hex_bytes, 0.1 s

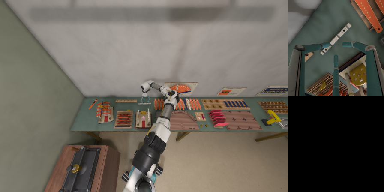R 8 1066 705, 0 100 -1, 28 -1 -96, 42, tips 0 -27 200, 24 13 199, -24 14 199. Base. Head -59 53. Camera 1150, 0 80 60, 100 0 0

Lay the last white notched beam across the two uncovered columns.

8017FD8818037FD8A1C31800800800800800800800800800800800800800800
